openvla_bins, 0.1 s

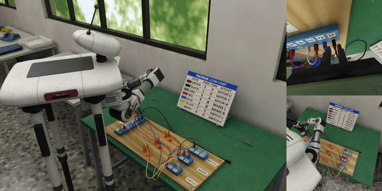R -28 128 1848, 51 85 -11, 73 -36 58, 21. Base. Camera 1080, -5 -88 -48

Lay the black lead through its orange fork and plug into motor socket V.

128 118 123 132 134 128 48 128 128 128
